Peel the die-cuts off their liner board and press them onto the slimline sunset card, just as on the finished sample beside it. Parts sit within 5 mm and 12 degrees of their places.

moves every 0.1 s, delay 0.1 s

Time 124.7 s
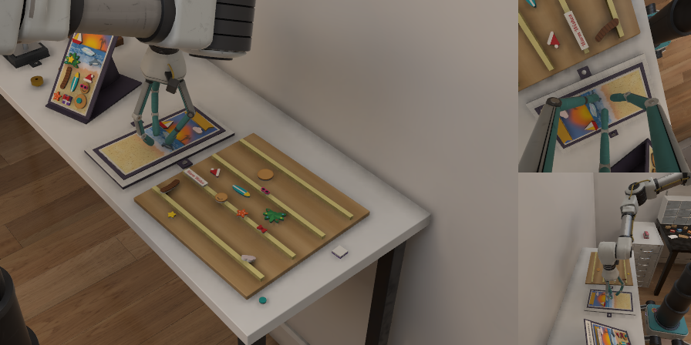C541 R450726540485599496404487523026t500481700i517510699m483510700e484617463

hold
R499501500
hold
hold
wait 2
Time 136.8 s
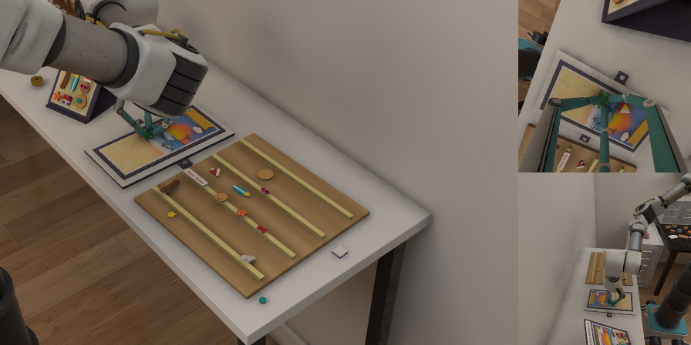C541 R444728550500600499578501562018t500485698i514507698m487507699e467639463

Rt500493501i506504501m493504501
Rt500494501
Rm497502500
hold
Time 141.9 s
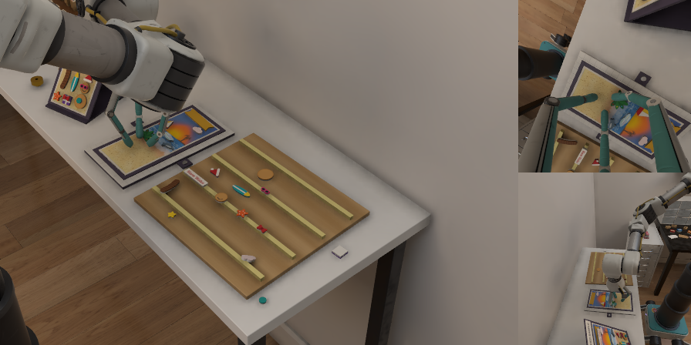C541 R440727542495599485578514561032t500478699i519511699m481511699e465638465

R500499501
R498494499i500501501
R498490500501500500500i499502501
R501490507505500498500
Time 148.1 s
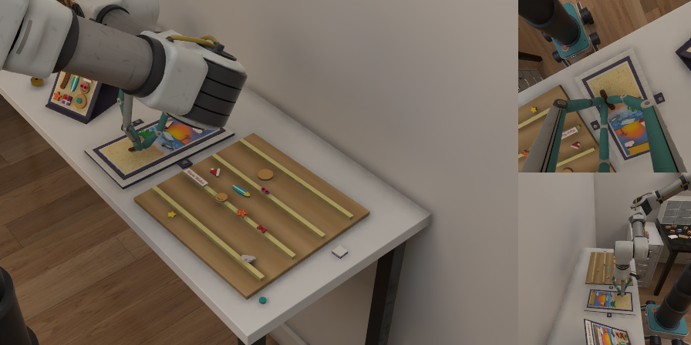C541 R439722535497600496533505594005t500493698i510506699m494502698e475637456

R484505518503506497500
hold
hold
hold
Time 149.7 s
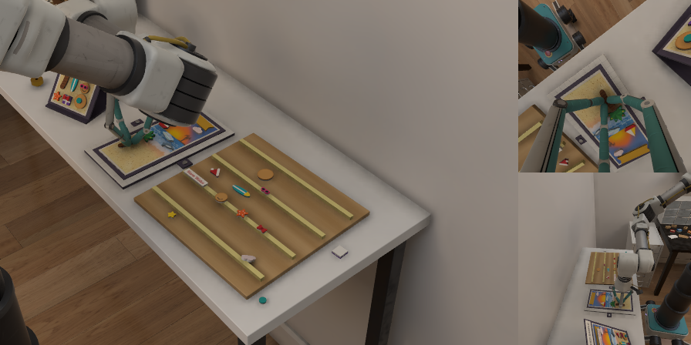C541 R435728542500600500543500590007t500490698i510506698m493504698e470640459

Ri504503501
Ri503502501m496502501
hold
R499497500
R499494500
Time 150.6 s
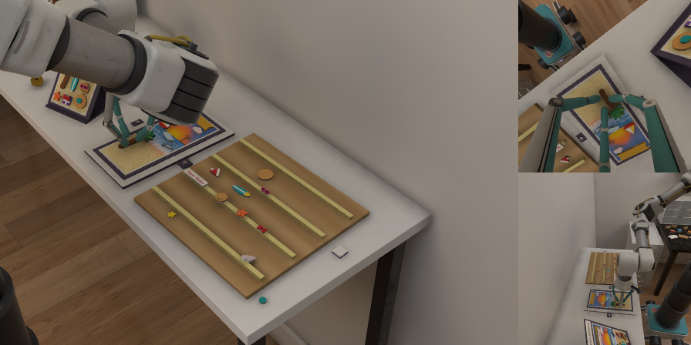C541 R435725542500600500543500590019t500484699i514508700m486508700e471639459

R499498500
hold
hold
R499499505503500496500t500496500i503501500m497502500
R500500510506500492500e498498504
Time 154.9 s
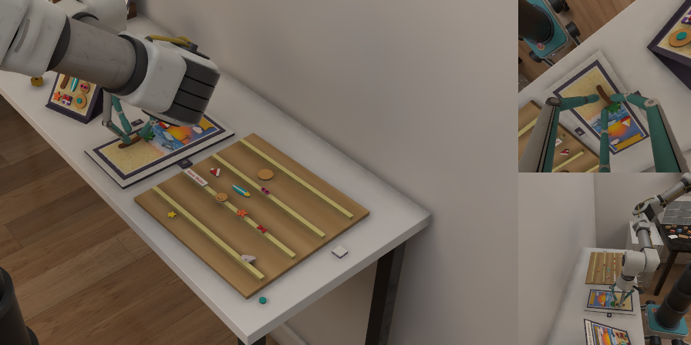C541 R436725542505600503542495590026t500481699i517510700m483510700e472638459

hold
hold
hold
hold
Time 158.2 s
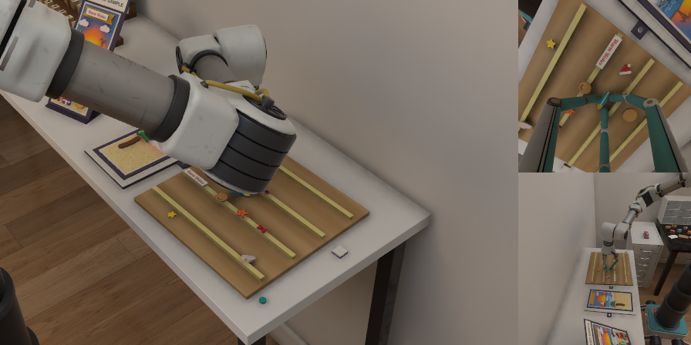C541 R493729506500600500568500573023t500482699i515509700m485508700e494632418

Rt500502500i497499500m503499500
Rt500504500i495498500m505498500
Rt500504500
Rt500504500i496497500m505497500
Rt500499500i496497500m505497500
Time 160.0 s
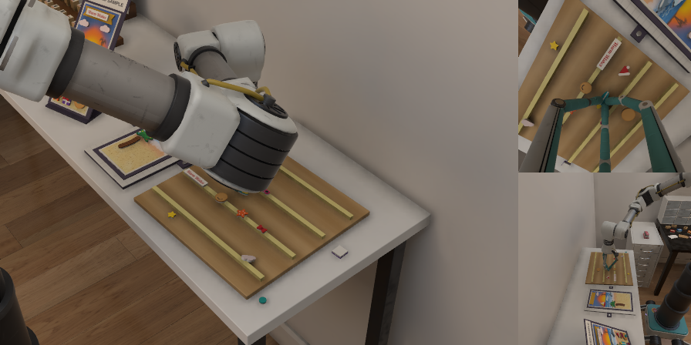C541 R491725507500600500565500576004t500489698i506505698m494504698e495631419

R449489529500464500500e497494533
R442492534500458500500e494495541
R438495536500455500500e490497546
R437497536500454499500
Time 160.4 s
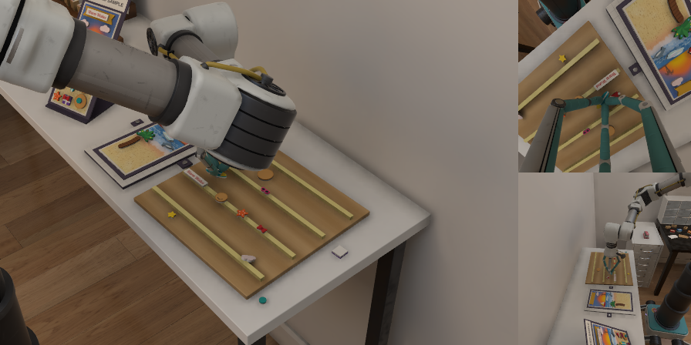C541 R476722516500600500532500595004t500489698i506505698m494504698e493629430

R437498537500454499500
R436500536500454500500
R437501536500454500500
R438502535500455500500
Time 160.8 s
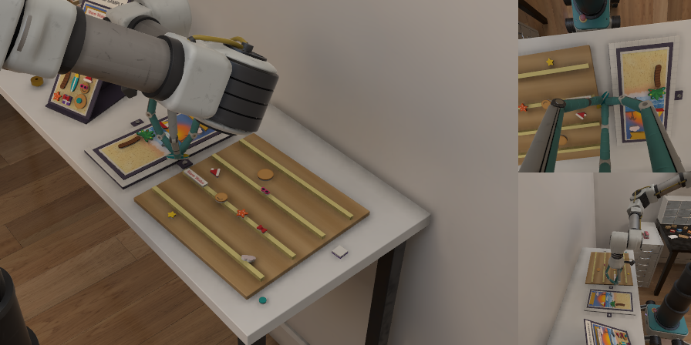C541 R456722528500600500481500598004t500489698i506505698m494504698e487629447

R446504531500460500500e475495545
R457505524500470500500e479495535
R473505516500480500500
R486503508
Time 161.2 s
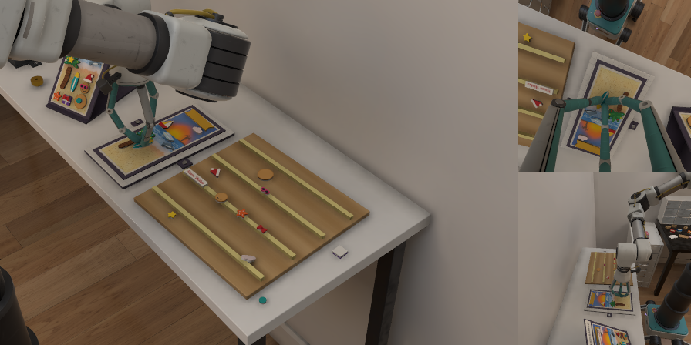C541 R440723537500600500443500582004t500489698i506505698m494504698e480628459

hold
hold
hold
hold
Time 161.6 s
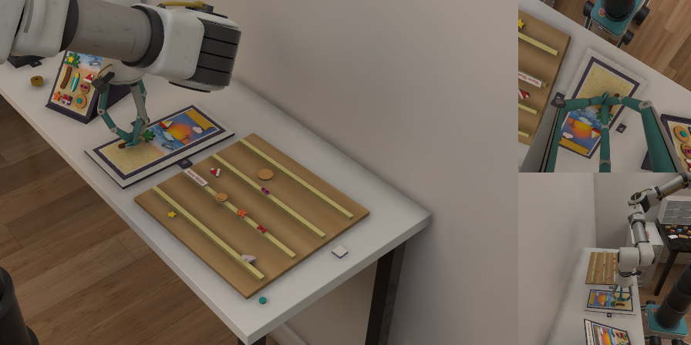C541 R438724539500600500438500578004t500489698i506505698m494504698e479628461

R499502500500499500500
R499504500500498500500
R499506500500497500500
R499507501500497499500
R499507501500497499500
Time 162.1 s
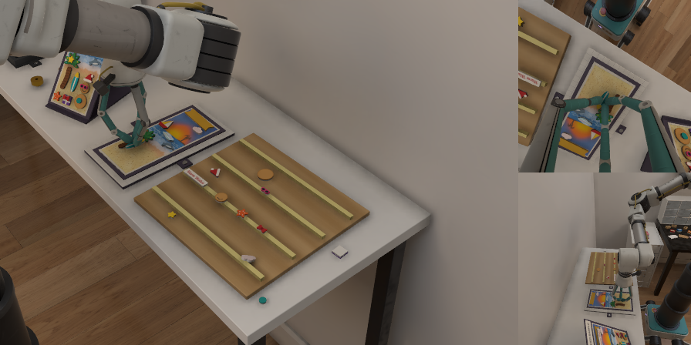C541 R438725539500600500436500577004t500489698i506505698m494504698e479628461

R499506501
R499504501
R499502500500500500500m502498499
R499501500t500501500i500499500m499499500
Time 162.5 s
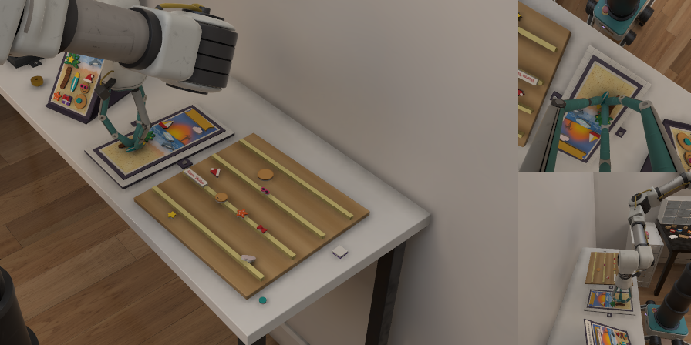C541 R438727539501600500435501576004t500489698i506505698m494504698e478629461

Rt500497501i505502501m495502501
Rt500494501i508504501m492504501
Ri508504501m492504501
hold
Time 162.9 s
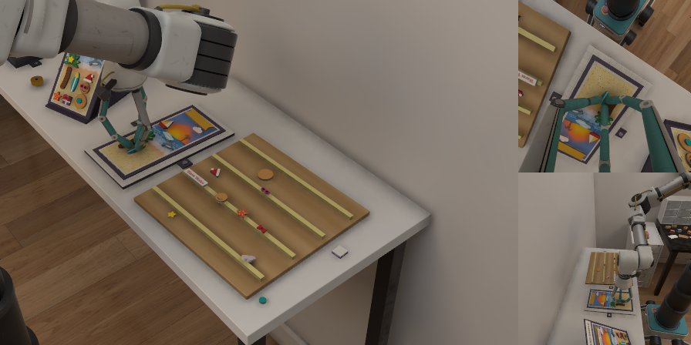C541 R438728539501600500435501576015t500485699i511507699m488507699e478629461

hold
R498497500
R498494500
R499491500
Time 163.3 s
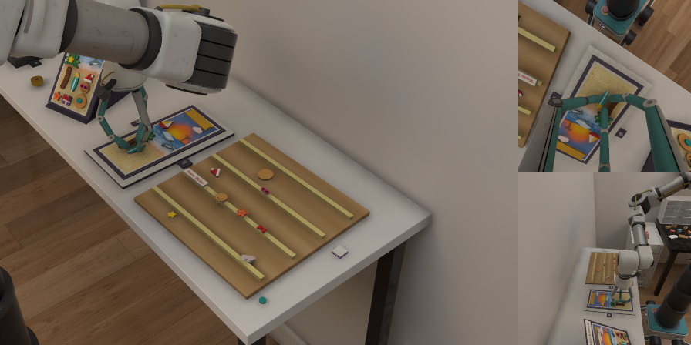C541 R438727539501600500435501576021t500483699i514509699m485508699e478629461

R499489500
R499491500
hold
hold
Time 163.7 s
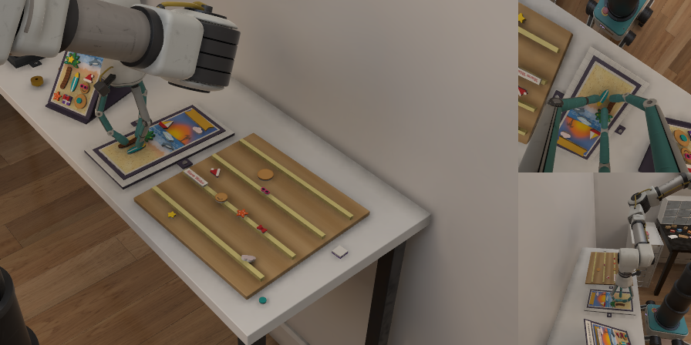C541 R438725539501600500435501576021t500483699i514509699m485508699e479628461

hold
hold
R504499500499500495500t500497500i502501500m498501500
R508500499497500491500
R511500499496500488500t500498500i502501500
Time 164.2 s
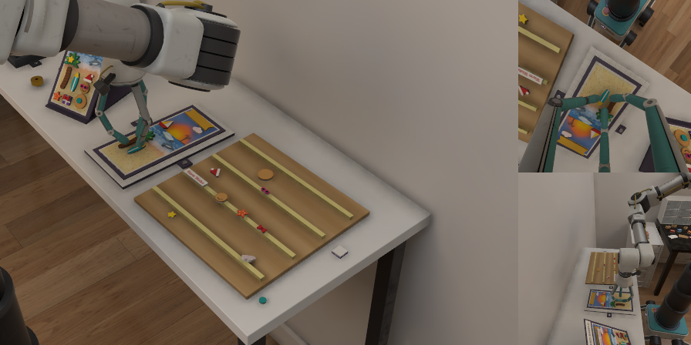C541 R439725538504600499435504576025t500481699i516509700m484509699e478627462

R510501498496500488500
R507503499
R504504499
R502505500499500498500
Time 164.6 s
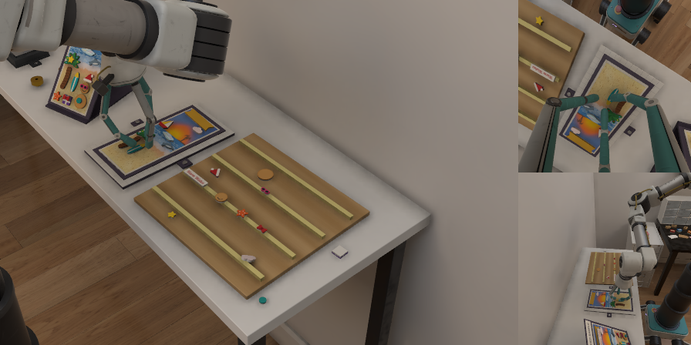C541 R443725538514599496436513576026t500481699i517510700m483509699e476627465

R500504500
R499503500
hold
hold
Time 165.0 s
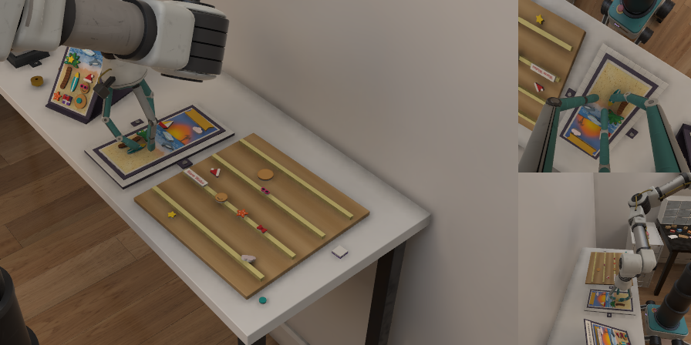C541 R443727538515599495436514575026t500481699i516510699m483509699e475627465

hold
hold
R498500500
Ri501500500
R499501500
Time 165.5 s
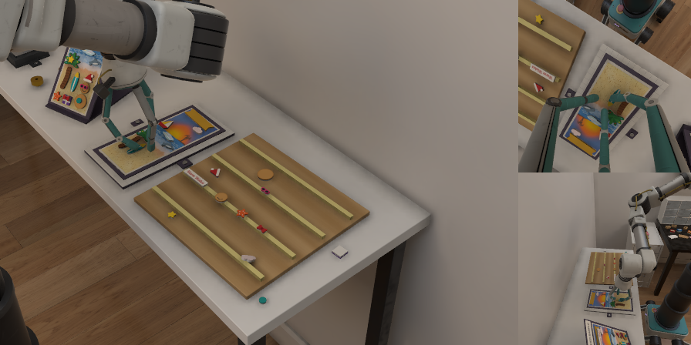C541 R443727538515599495436514575025t500481699i516509699m483509699e475627465

R499501500
hold
R499501500
Ri502501501
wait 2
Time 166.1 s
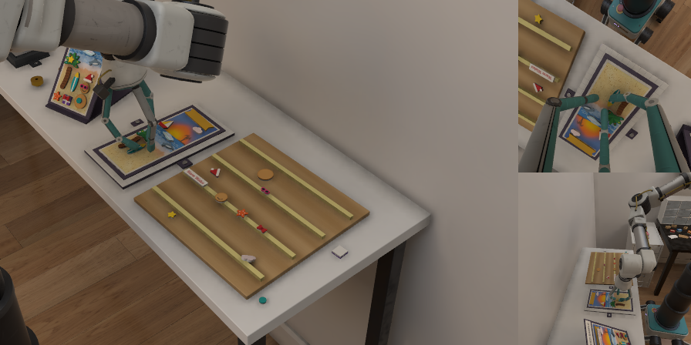C541 R443727538515599495436513575025t500481699i516509699m483509699e475627465

Ri502501502
R499499500i503501502
R499496500
R498495496i503502502
R495496489
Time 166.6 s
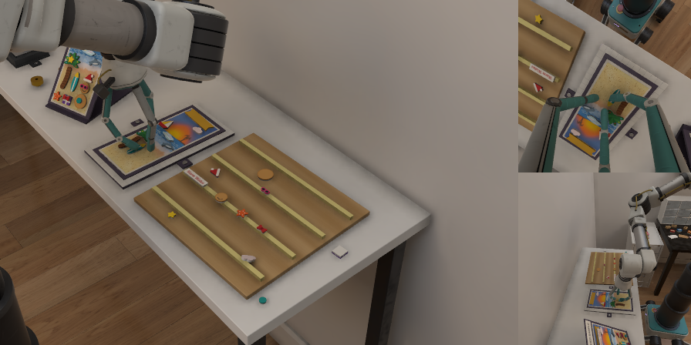C541 R443727538515599495436513575026t500481699i517509700m483509699e476627465

R494498486i500500499
R495501489i498499499
R497503495
R497504499
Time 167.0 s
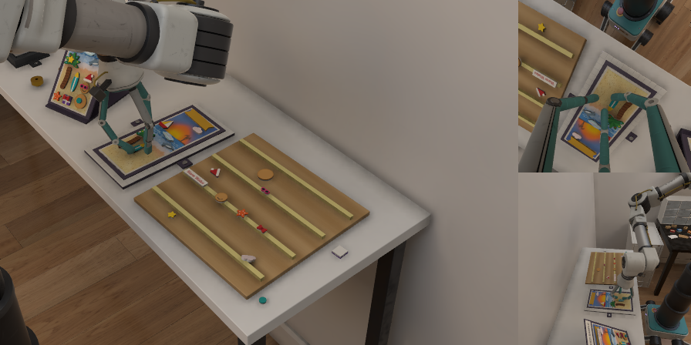C541 R442726534515599495436514575026t500481699i517510700m483509699e477628463

R498503501
R499501502
hold
R500499503
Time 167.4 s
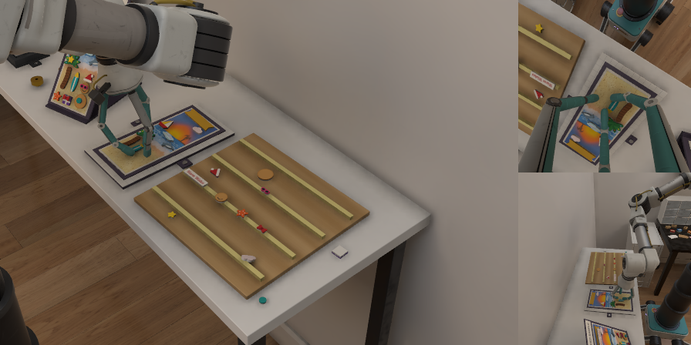C541 R442727534515599495436514575026t500481699i517510700m483509699e476628463

hold
R500499502
R499496500
R498491498i500501499
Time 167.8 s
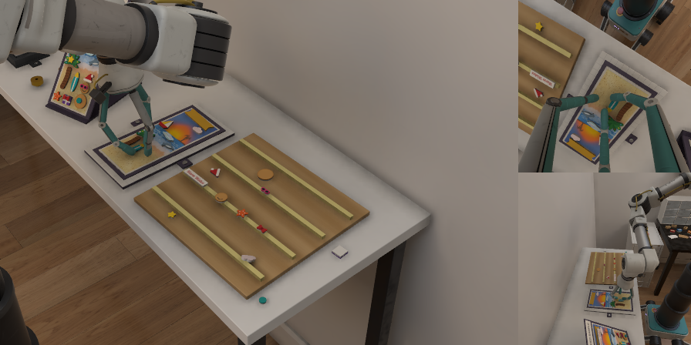C541 R442727535515599495436514575026t500481699i517509700m483509699e476628464

R496489500501500502500
R493491505503500507500
R491495510504500510500e507498494
R491498511504500512500
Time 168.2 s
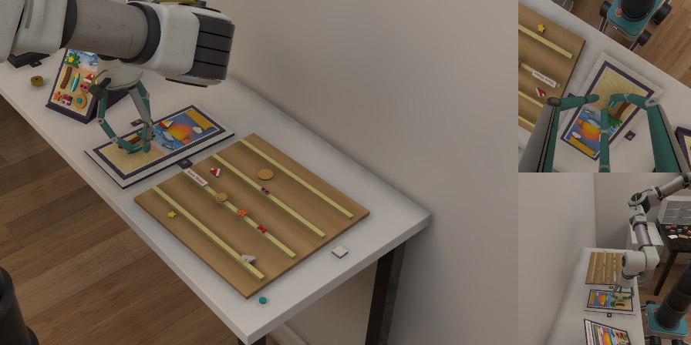C541 R441725536511599497435510576026t500481699i517510699m483509699e478627462

R492499510503500510500
hold
R496499503
hold
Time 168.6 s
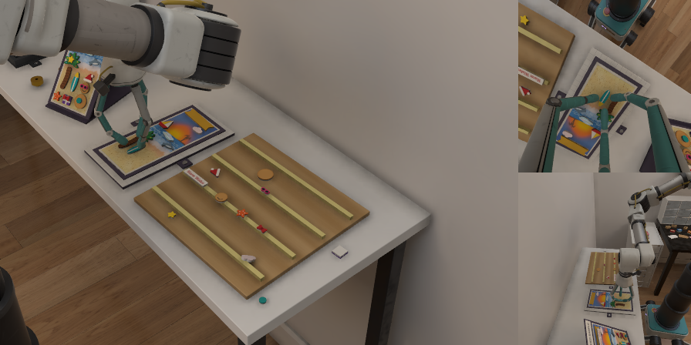C541 R438725538501600500435501576026t500481699i517510699m483509699e479627461

hold
hold
R506496497500497500500t500503500i499499500m502499500
R515492493500493500500t500502500
R533490485500486500500t500506498i493496498m508496498
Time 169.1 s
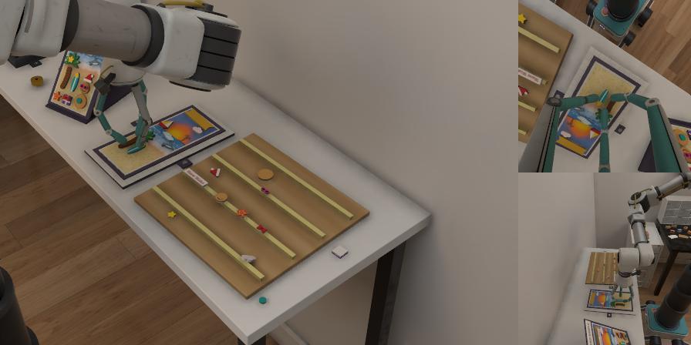C541 R439724538501600500434501575024t500482699i517510699m484509699e480627460

R549492477500479500500t500501500i498499500m502499500
R562494471500474500500t500504499i497498499m504498499
R568497467500472500500t500498501i501501501m497502501
R569499467499471500500i501501501m498501501e532475461
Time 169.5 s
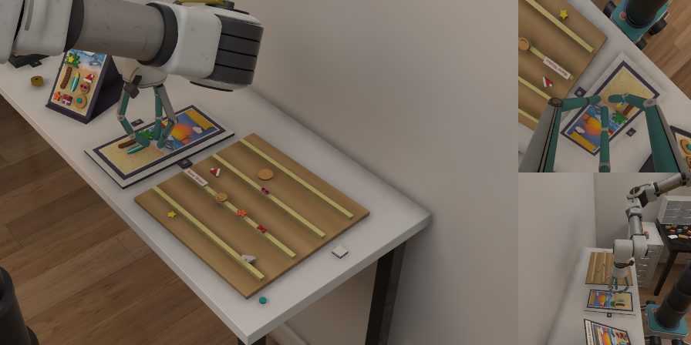C541 R454722531501600500419500558016t500486699i513507698m488507698e491621449

R565501468499472500500t500498501e527477465
R553502475499477500500e520481473
R538502482500483500500
R521502490
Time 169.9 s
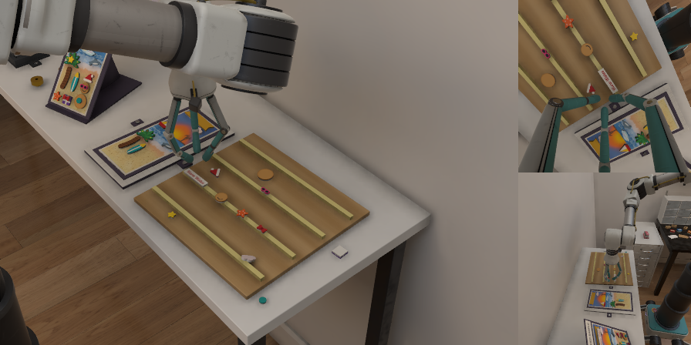C541 R474722522500600500405500532020t500484700i514508699m486508700e498614440

R509500496500495500500
R502499499
hold
hold
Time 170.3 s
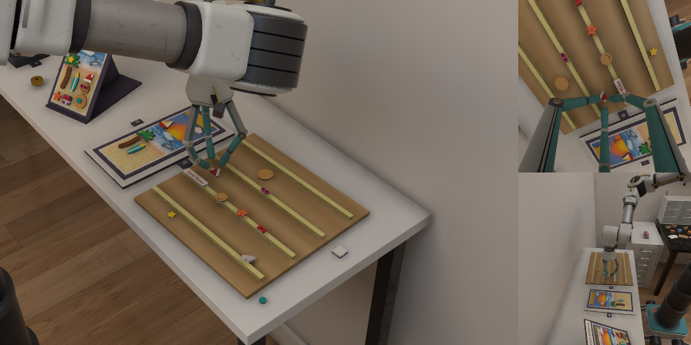C541 R478723520500600500404500526020t500484700i514508699m486508700e499614438

hold
R500507500500502499500
R502514501500503499500
R501516500
R501513501
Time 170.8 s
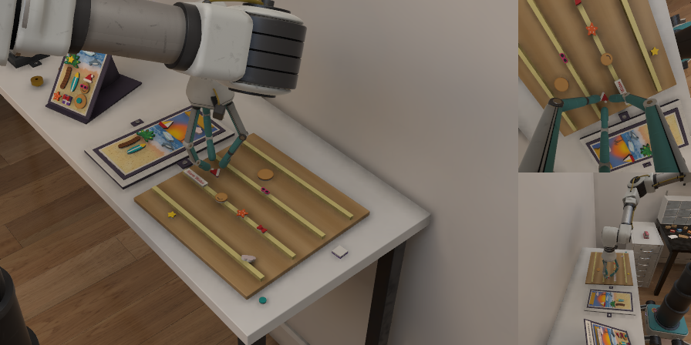C541 R479726520500600500404500528020t500484700i514508699m486508700e498616439

R499508500
R499505500
hold
R499500500
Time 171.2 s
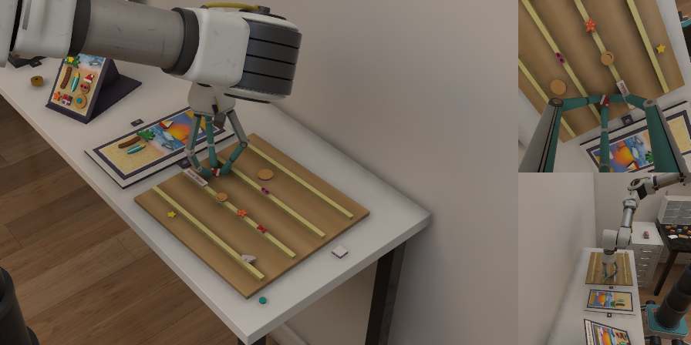C541 R479729520501600500404501529020t500484700i514508699m486508700e497617439

hold
Rt500505500i496498500m504498500
hold
Rt500505500i496498500m505497500
Rt500505500i496497500m505497500
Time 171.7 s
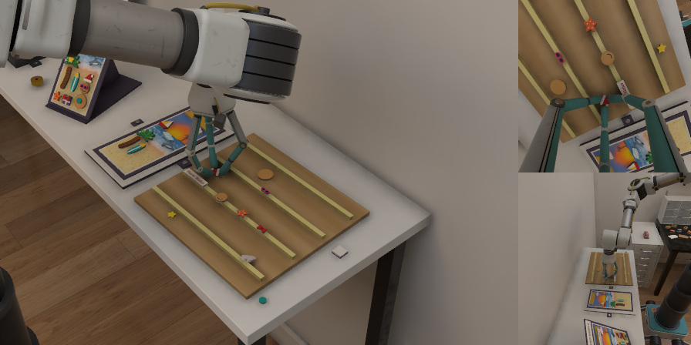C541 R479729520501600500404501529013t500488700i511507699m489506700e497617439

Rt500501500i501500500
Ri501500500m501499500
Rt500505498i494496497m506497497
Rt500509497i489494496m510494496
Ri490494497
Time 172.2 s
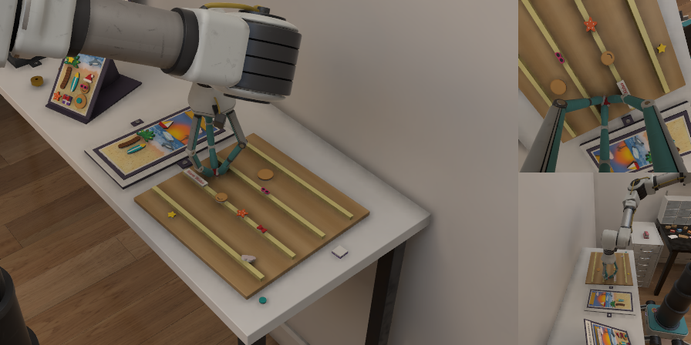C541 R479728520501600500404501529008t500491699i510506699m491505699e498617439

Rt500506498i493496498m508495497
Rt500504499i493496498m507496497
Rt500505498i492496497m508495496
Ri491495497
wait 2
R499497500
R499492500500501500500
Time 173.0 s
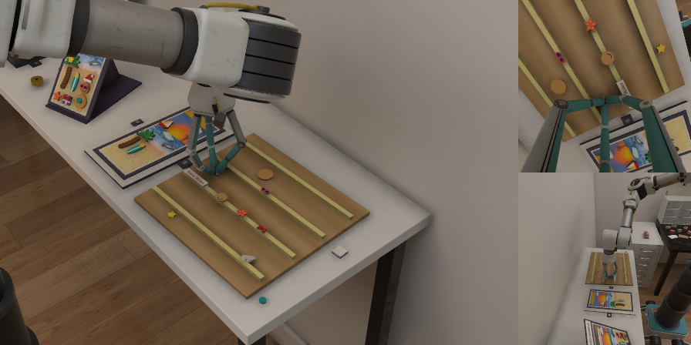C541 R479728520500600500404500529003t500493698i508504699m494504698e498617439

R497486501500506500500
R493482503500513500500
R486483506500525500500
R479486508500538500500
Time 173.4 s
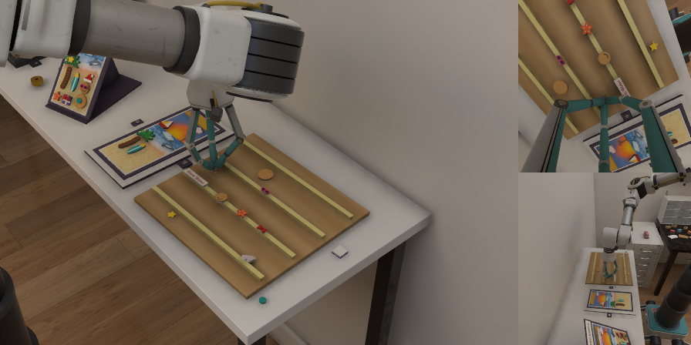C541 R478724521500600500408500540002t500494698i507505699m493503698e498616438

R475491510500547500500e492512506
R473493512500552500500
R472496512500555499500
R471498512500556500500
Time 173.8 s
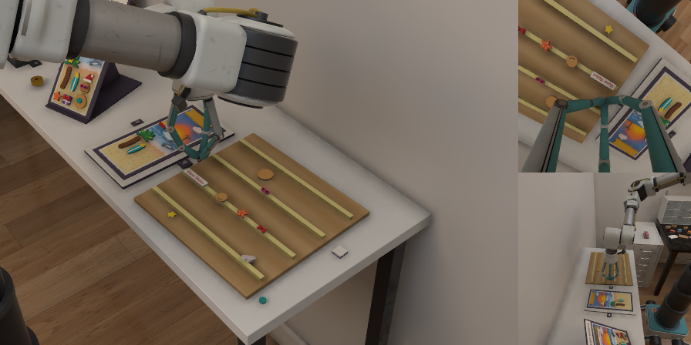C541 R470721524500600500442500581002t500494698i507505699m493503698e495621441

R472499512500556500500
R472499512500556500500e483522508
R472499512500556499500e482522509
R472499512500556499500e481522509
